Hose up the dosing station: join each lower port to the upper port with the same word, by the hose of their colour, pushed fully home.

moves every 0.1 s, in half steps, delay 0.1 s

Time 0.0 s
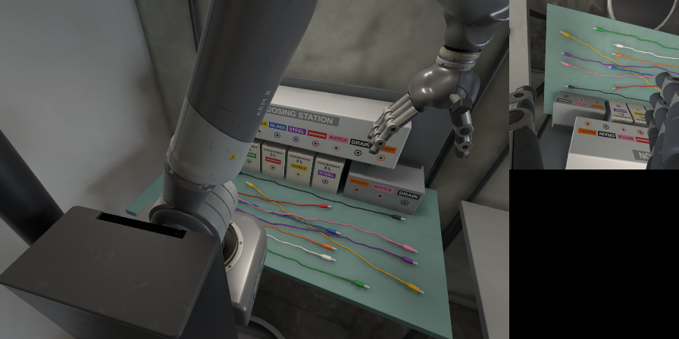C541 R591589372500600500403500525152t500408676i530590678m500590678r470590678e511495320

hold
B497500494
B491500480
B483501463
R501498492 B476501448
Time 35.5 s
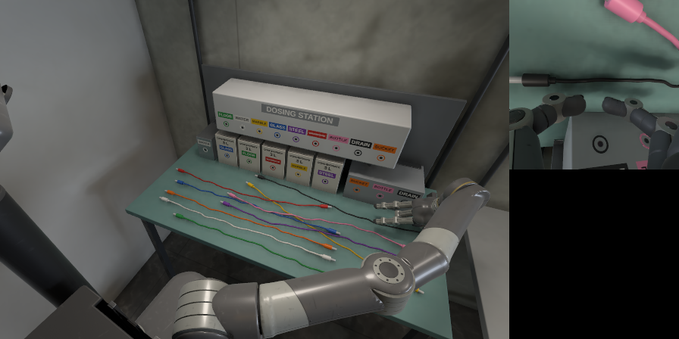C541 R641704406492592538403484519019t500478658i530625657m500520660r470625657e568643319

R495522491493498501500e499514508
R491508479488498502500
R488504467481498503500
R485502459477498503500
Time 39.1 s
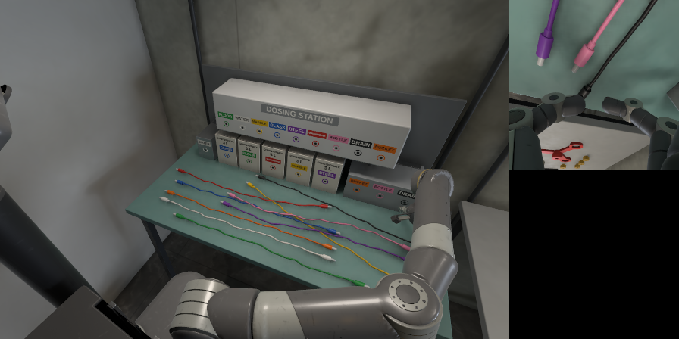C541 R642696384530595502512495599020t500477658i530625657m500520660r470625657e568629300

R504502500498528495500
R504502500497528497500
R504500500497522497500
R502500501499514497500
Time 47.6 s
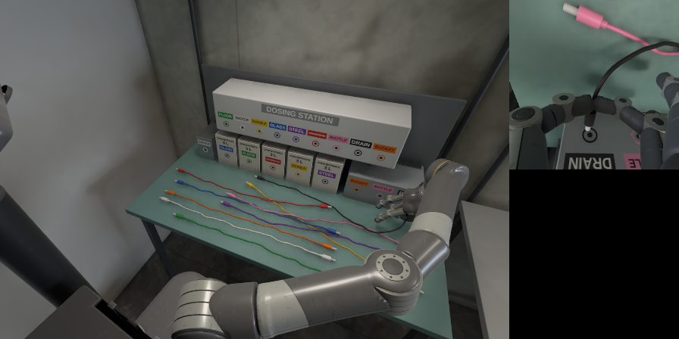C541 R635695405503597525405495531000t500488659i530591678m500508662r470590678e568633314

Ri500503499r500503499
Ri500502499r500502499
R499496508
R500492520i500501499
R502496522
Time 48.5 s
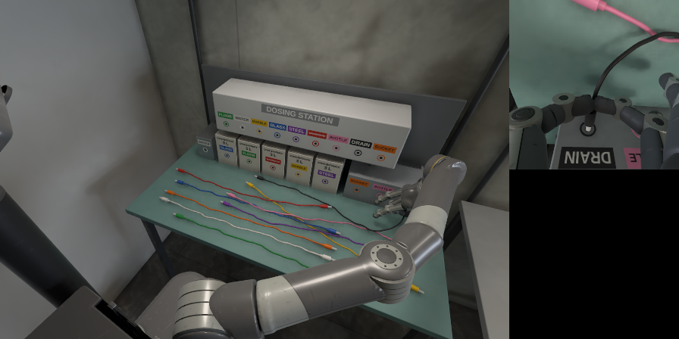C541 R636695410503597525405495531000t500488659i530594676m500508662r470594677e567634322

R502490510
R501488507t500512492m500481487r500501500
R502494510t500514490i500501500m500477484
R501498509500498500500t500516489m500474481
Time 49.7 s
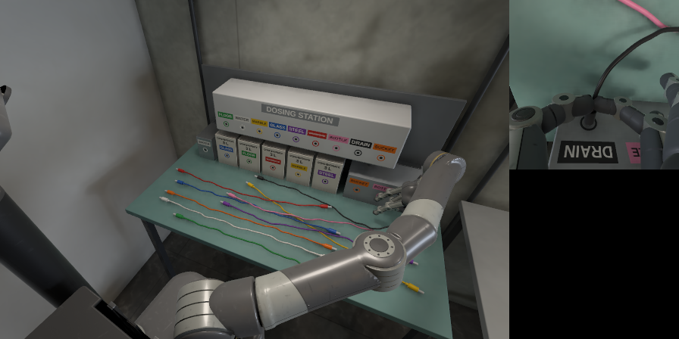C541 R637694413502597524405495531000t500488659i530595676m500508662r470595677e566634327

R498502536
R498504536
R497502538
R497502538t500521485
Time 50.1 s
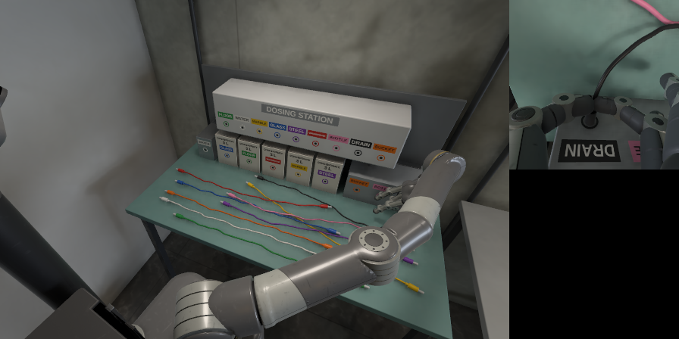C541 R638694414502597524406494532000t500488658i530595676m500508661r470595677e565634331

R495502537
hold
hold
R496502531
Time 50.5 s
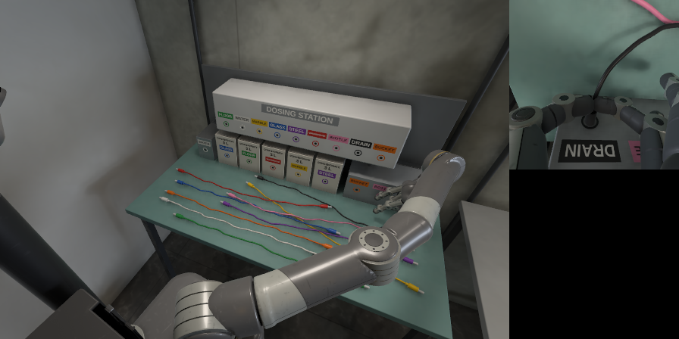C541 R638694414503597524406495533000t500488658i530595676m500508661r470595677e565634330

R494500524
R494500515
R494500508
R496500500e503508488
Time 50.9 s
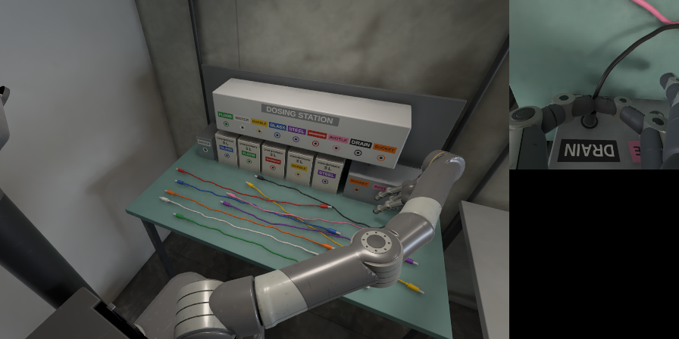C541 R637694414503597524405495531000t500488659i530595676m500508661r470595677e565633328

R496500494e504506484
R499500493
R499498493500500500500
hold
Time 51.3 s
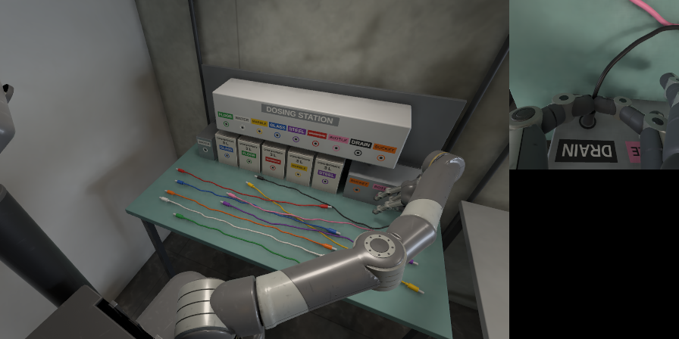C541 R637694414503597525405495530000t500488659i530595676m500508662r470595677e566634326

R499500491
hold
R499498493
hold
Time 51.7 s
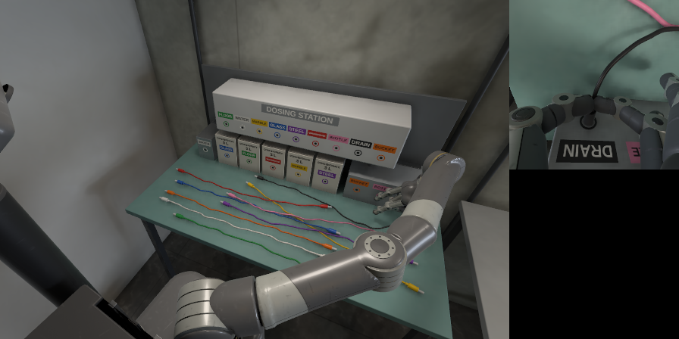C541 R637694413503597525405495530000t500488659i530595676m500508662r470595677e566634326

R498498495t500517487i500504498m500473478r500504498
R499500497t500502494i500516491m500492490r500515491
R499500497t500488498i500524486m500512497r500524485
Rt500484500i500521486m500518498r500521486
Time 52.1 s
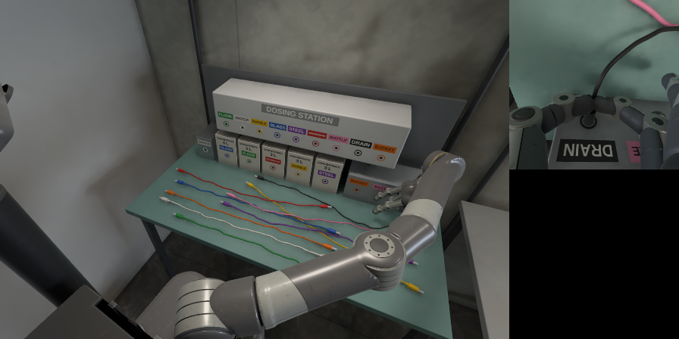C541 R637694414503597525405495530000t500486658i530604672m500508661r470603672e566634327

R500484494t500484502i500515488m500520501r500515489
R499466497t500491501i500509493m500511501r500509493
R496460494500504500500t500497500m500503501r500506495
R492462488500508500500
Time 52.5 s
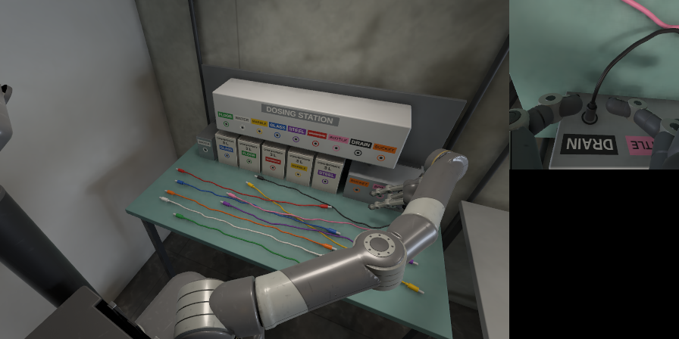C541 R637689413503597525405495531031t500472658i530624658m500527660r470623658e565631326

R491470481502516501500
R490482476503524499500
R487490473503528499500e509494437
R484494472503532499500e507498436
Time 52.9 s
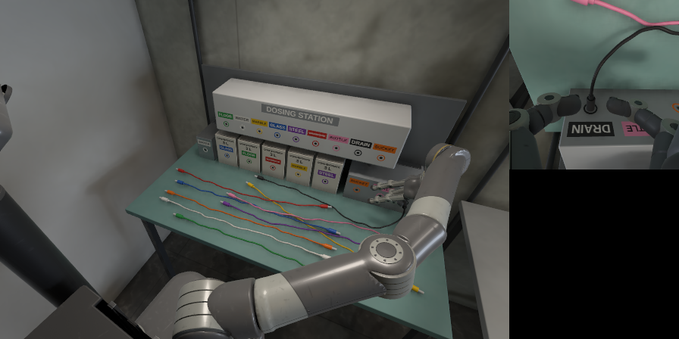C541 R635684408507597525411495544031t500472658i530625657m500526660r470625657e567627314

R483498469503534499500e505498437
R483498469503534499500
R484500470503534499500
R484502472503534499500
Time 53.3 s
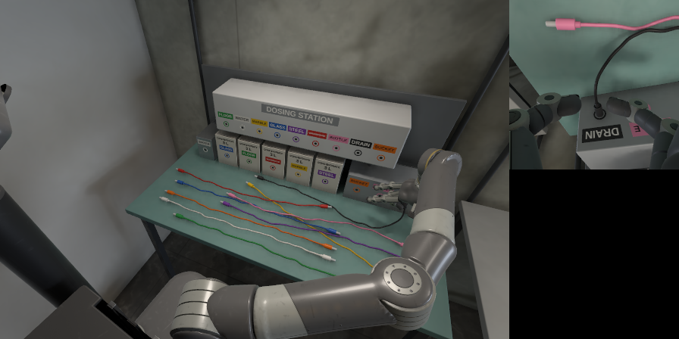C541 R631683402515596524425495566030t500472658i530625657m500526660r470625657e567626301

R482502471503534497500
R483504469502534496500
R483506469501534498500e496496468
R484510472501534498500e496498472
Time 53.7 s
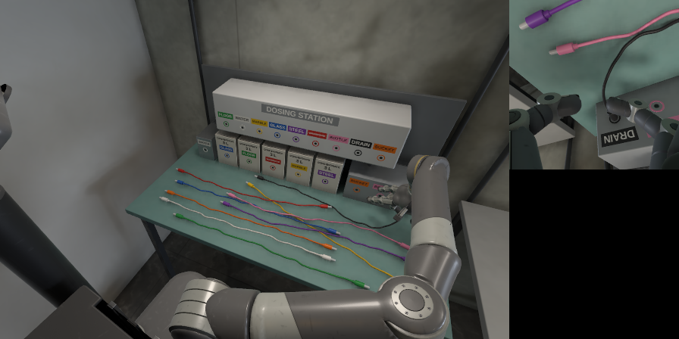C541 R628684396523595522442495582030t500472658i530625657m500526660r470625657e566624294

R486514472501530498500e497500475
R487516475501524498500
R490526483500518500500
R494538489500512500500
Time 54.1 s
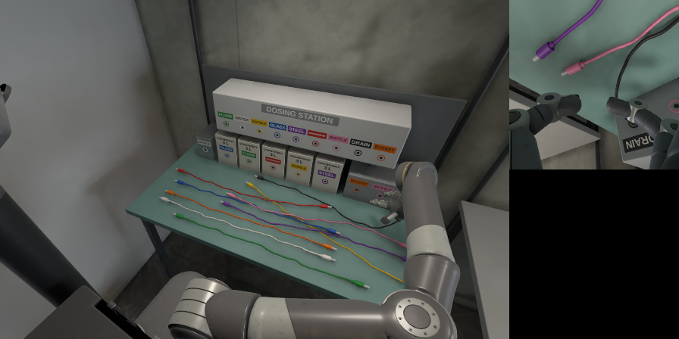C541 R625687389530594516464495593030t500472658i530625657m500526660r470625657e565625287

R496542494500506500500
R499540497500504500500e505524498
R498528499
hold
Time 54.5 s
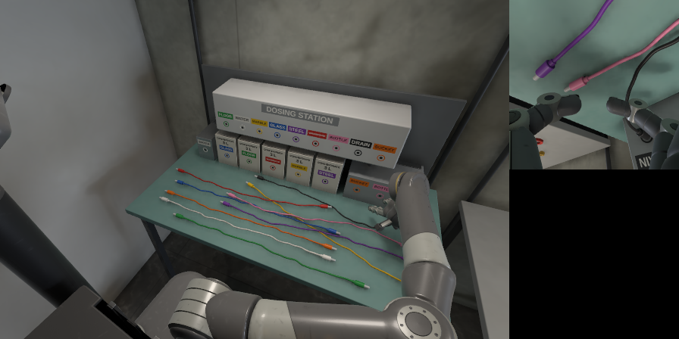C541 R624696388530594515469495595030t500472658i530625657m500526660r470625657e566629286

R500500500
hold
hold
R500510500
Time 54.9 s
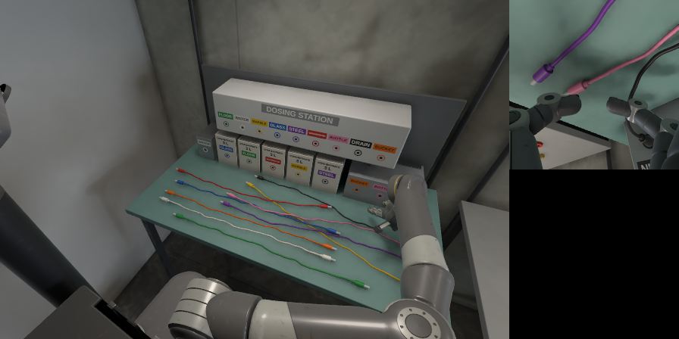C541 R624697388530594515469495595030t500472658i530625657m500526660r470625657e566629286

R500526500498498499500
R502538501
R502542501e504528500
R500536500
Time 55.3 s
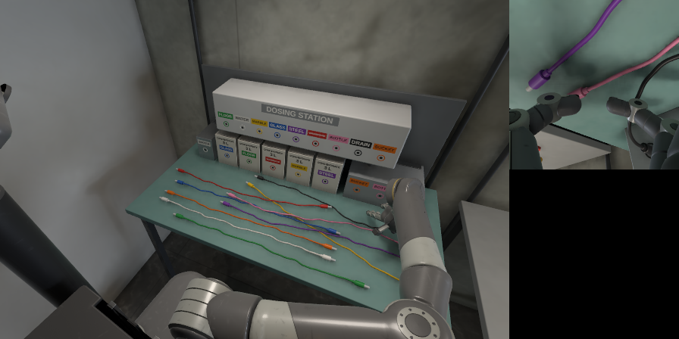C541 R624703388530594514468496595030t500472658i530625657m500526660r470625657e567633287

R500526500
R497520501
hold
R501512503t500499502
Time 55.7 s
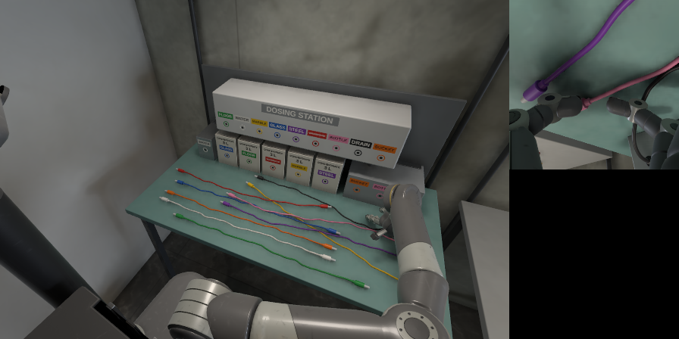C541 R624708388531594514468496595030t500473657i530625657m500526660r470625657e567635287

hold
hold
Rt500501502m500498500
Rt500504501m500495500
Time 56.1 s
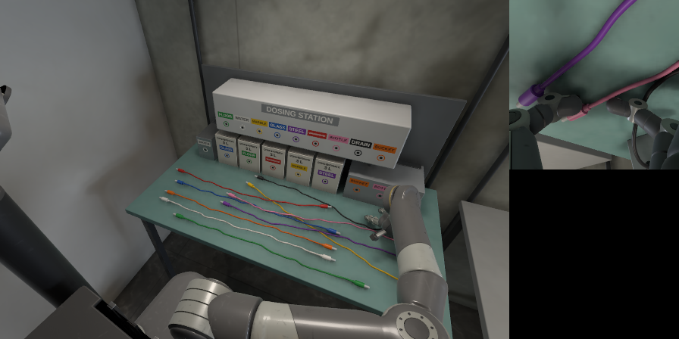C541 R624708388530594514468496595030t500473657i530625657m500526660r470625657e567635287

hold
Rt500504500m500495500
Rm500495500
Rt500502501m500495500
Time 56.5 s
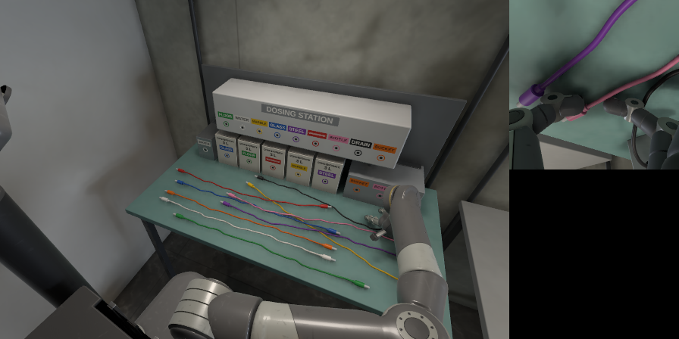C541 R624708388530594514468496595021t500476657i530625657m500520660r470625657e567635287

Rt500503501m500495500
Rt500503501m500495500
Rt500504501m500495500
Rm500495500
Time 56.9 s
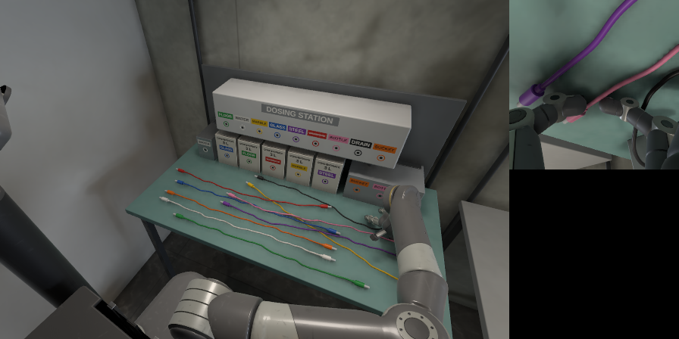C541 R624708388530594514468496595013t500479657i530625657m500515660r470625657e567635287

Rt500504501m500495500
Rt500504500m500495500
Rt500504500m500494499
Rt500504500m500494499
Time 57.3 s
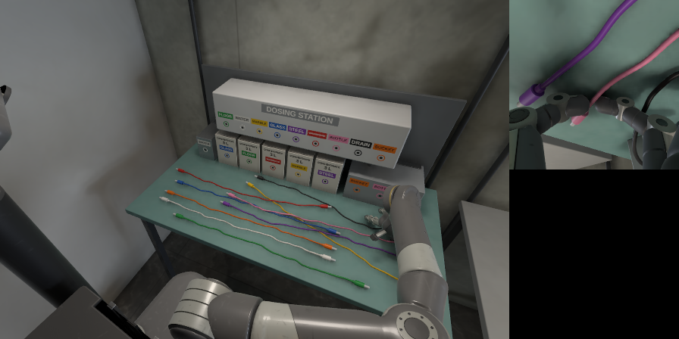C541 R624708388530594514468496595005t500482658i530625657m500510661r470625657e567635287

Rt500504500m500494499
Rt500501500m500498499
Rt500509495i500497503m500485490r500496504
Rt500516490i500493506m500474481r500493506
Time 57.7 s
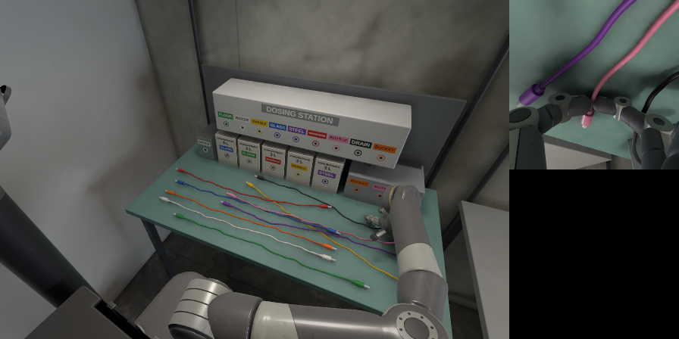C541 R624707388530594514468496595001t500484658i530625657m500508661r470625657e567635287

Rt500520487m500469475r500493506
Ri500492507m500470476r500492506
Rr500492506
Rt500518488r500492506
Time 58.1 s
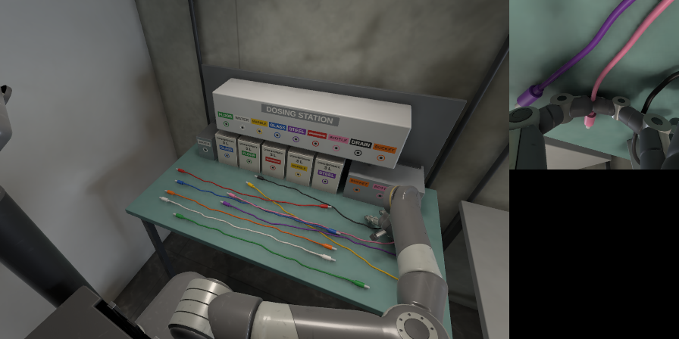C541 R624708388530594515468495595000t500487656i530623658m500506659r470616664e567635287

Ri500490508m500470476r500492505
Ri500490508r500492505
Rr500492505
Rt500519488r500492505
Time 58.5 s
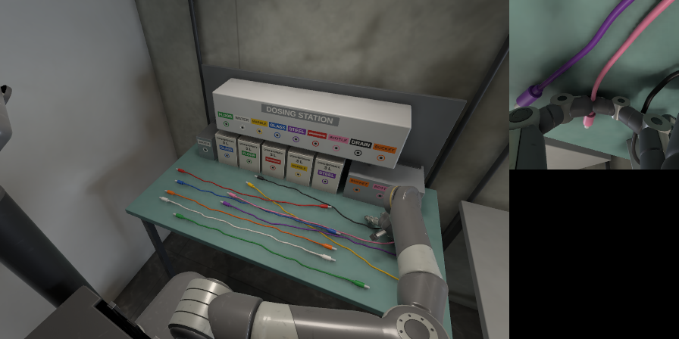C541 R624708389530594516468494595000t500487656i530622660m500506660r470606670e567635286

Rr500493504
R503488497r500496502
R503468497m500469476
R501456498i500492506m500468475r500498501
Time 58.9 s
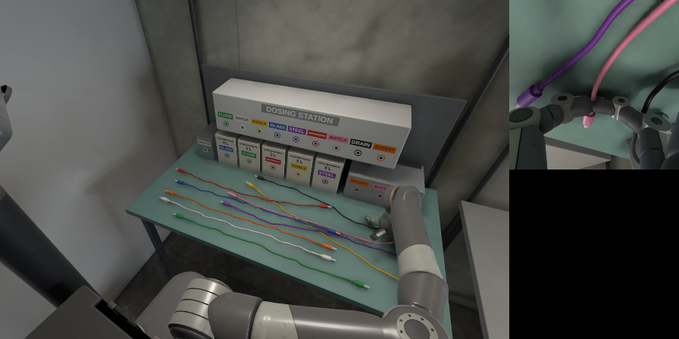C541 R624706388530594515468495595000t500486658i530616664m500506660r470599675e567633286

R500454500t500518488i500492505m500470477r500497501e497478503
R500468500t500516490i500492505m500475482r500495502
Rt500513492i500492505m500479486r500494503
Rt500510494i500492505m500483489r500495502
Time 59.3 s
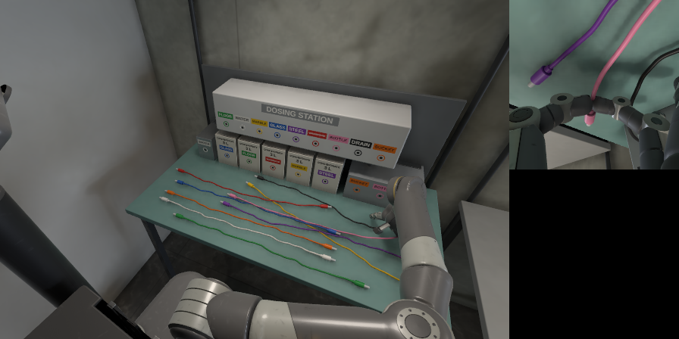C541 R624698388530594514468496595000t500486658i530607670m500506661r470595676e566630287

Ri500493504r500497501
Rt500511493i500496502r500500499
Ri500499500m500482488r500502499
Ri500499500
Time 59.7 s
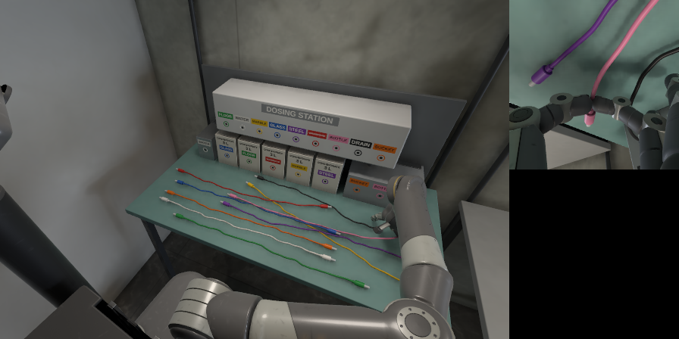C541 R624698388530594514468496595000t500485659i530599675m500507661r470592677e566630287

Ri500498500r500502499
R500492500500498500500i500497501
R498478499500494500500i500496501
R494466500500490500500i500497501
R490466502501482498500
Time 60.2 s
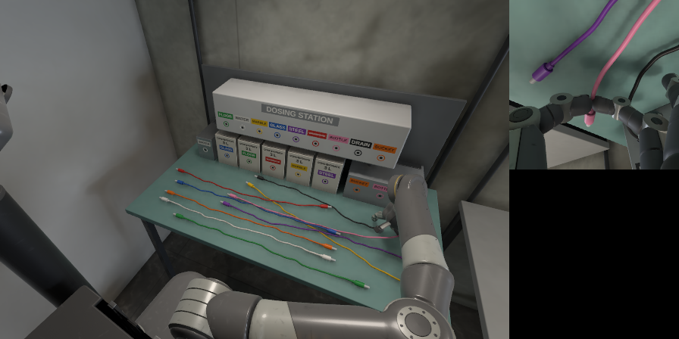C541 R624695388530594515465496594000t500485659i530596676m500507661r470594676e566627286

R487472505503474499500
R484478506502468501500t500512493m500481488e498502484
R481480509500464500500t500514491m500478485e498504488
R479484515500464500500t500516489m500475481e499502493
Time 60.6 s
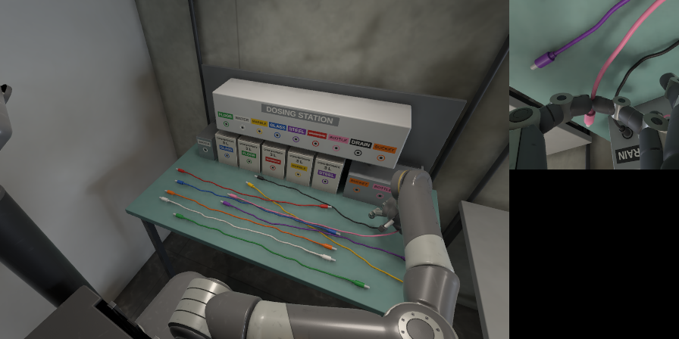C541 R621689389527594522446496584000t500485659i530595676m500507662r470594676e565626283

R477486519502464501500t500518488m500472479e500502496
R479490519502464501500t500520486m500470476e502504501
R479494519500464500500t500522485m500467473e503510503
R479496524500464500500e503508508
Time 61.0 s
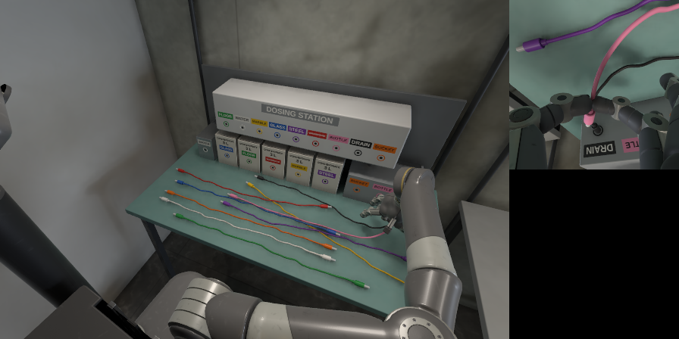C541 R616686394520594529425495566000t500486659i530595676m500506661r470594676e565627283

R478498526499464502500e505508515
R480500526499466502500e505506519
R484504528502468501500
R488508530502474501500
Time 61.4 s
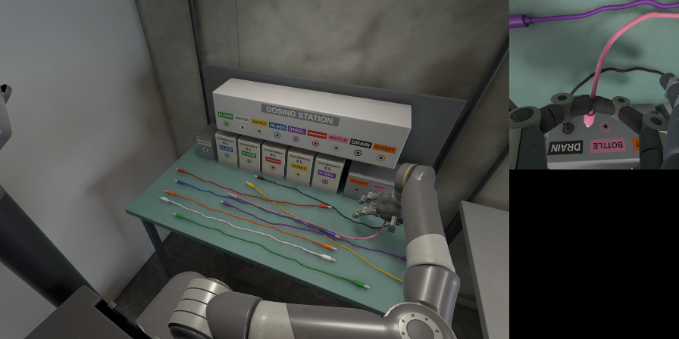C541 R611686400510594533410495543000t500486659i530595676m500506661r470594676e566629287

R495514533500480500500
R505524541500488500500t500521485m500468474
R512532544500494500500t500518488i500497502m500472479r500497501
R514530538t500515490i500493503m500476483r500494503
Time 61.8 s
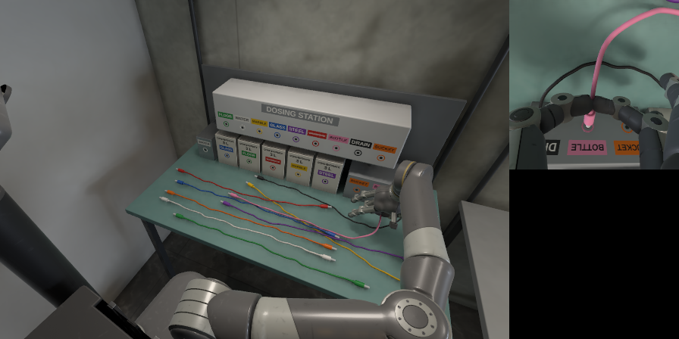C541 R611690408506594534405495531000t500486659i530595676m500506661r470594676e568631295

R510520528t500512492i500495502m500480487r500495502e506522528
R504510512i500499500r500499501e504516512
Rt500511493i500502499m500482488r500502499e501502503
R500498500i500504499r500504499
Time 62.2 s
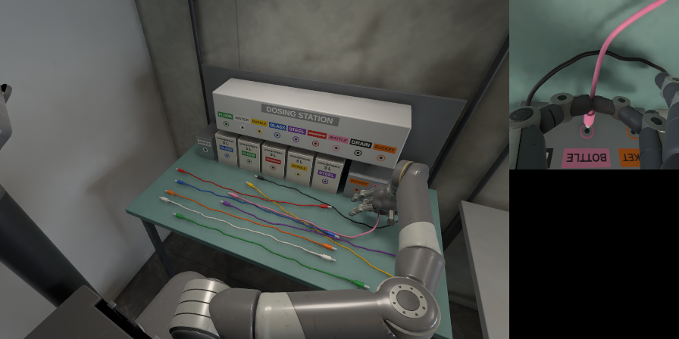C541 R613694413505594534405495530000t500486659i530590678m500507662r470590678e569634299

Ri500503499r500503499
Ri500502499
Ri500501499r500501499
hold
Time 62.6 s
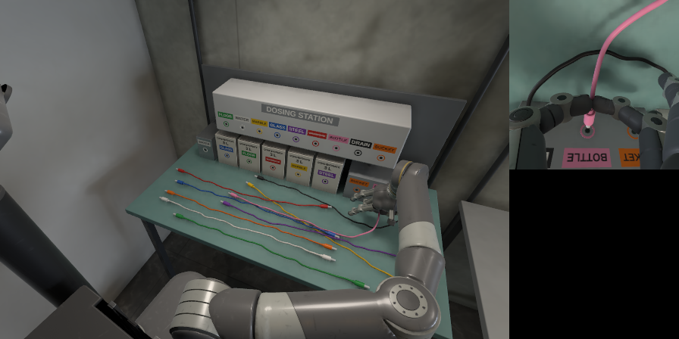C541 R613694413506594534405495530000t500485659i530593677m500507662r470593677e568634299

R504496506497500501500
R508490516495500502500
R507492520495500502500
R506500518
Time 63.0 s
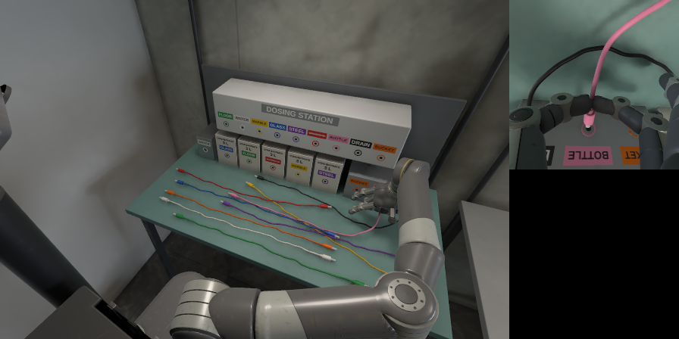C541 R614693415505595532405494530000t500485659i530594676m500507662r470594676e568632305

R505506515
R502508516
R500504515
R500500511
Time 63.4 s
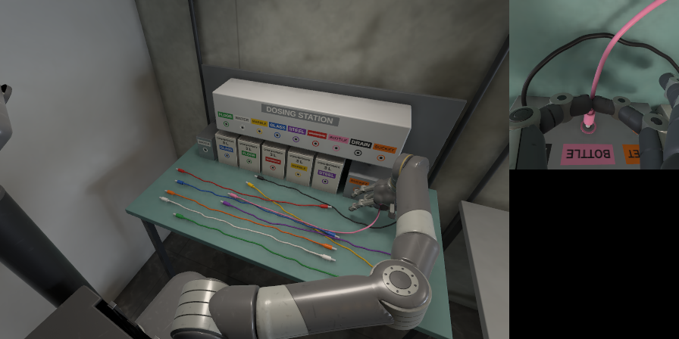C541 R615694419504595531405494531000t500485659i530594676m500507662r470594676e568633309

R501498509t500512492m500481487
R502498510t500515491i500501500m500477484r500501500
Rt500517489m500474481
Rt500518487m500472478
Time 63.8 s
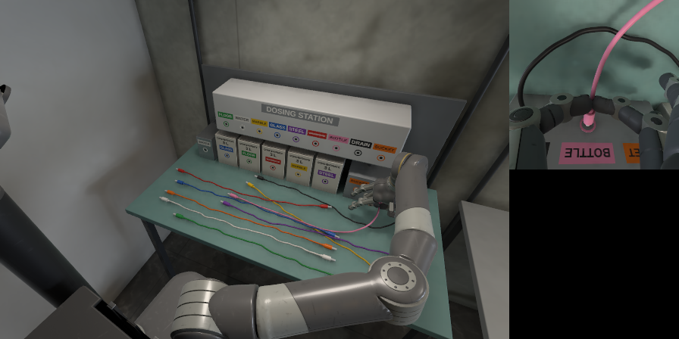C541 R615694419504595531405494531000t500486659i530594676m500506662r470594676e568632310

Rt500520486m500469475
Rt500522484m500467472
R500500506
R502500512
R501502518
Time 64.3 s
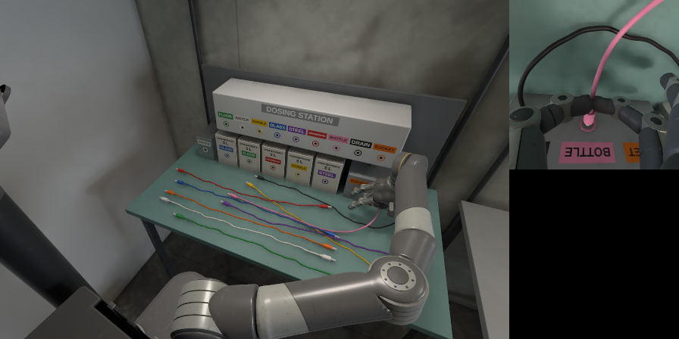C541 R615694420504595531405494531000t500486659i530595676m500506661r470595676e568632310

R502504522
R502502522
R504500526501498498500m500467473
R505502530t500521485e497506527
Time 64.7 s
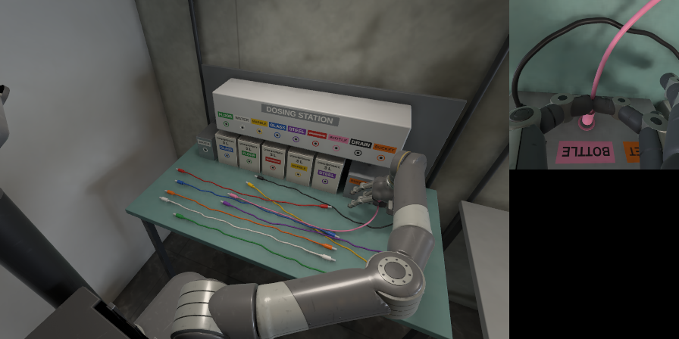C541 R615694422504595531405494531000t500487659i530595676m500506661r470595676e568632313

R504502532e498510530
R501502535
R501504535
R501502535
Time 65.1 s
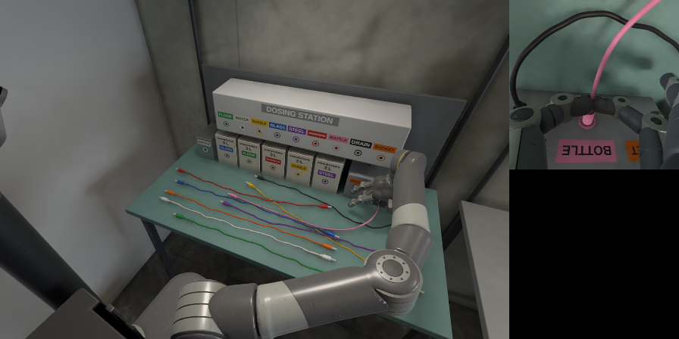C541 R616694423505595531405494532000t500487658i530595676m500506661r470595676e568634315

R501502535
hold
hold
R498502530
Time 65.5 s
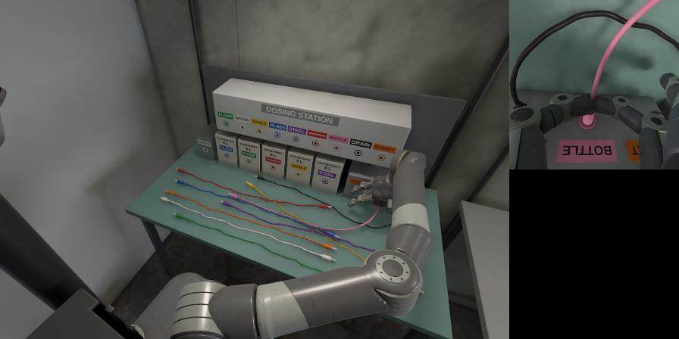C541 R616694423505595531406494532000t500487658i530595676m500506661r470595676e568634315

R498502521
R497502512
R498500504
R500500496
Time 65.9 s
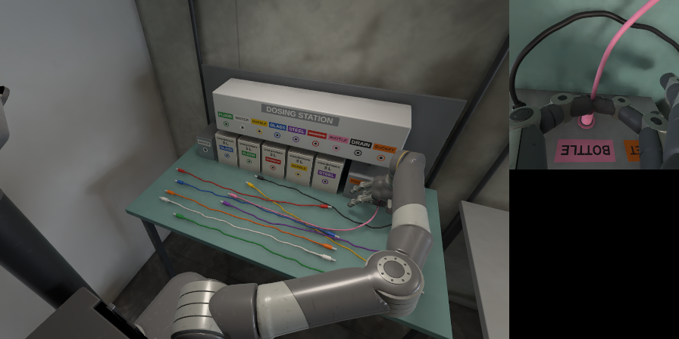C541 R615694423505595532405495531000t500486658i530595676m500506661r470595676e568633313

R499500491
R499500491
Ri500499500m500468474r500499500
R500500496t500518488i500497501m500472479r500497501
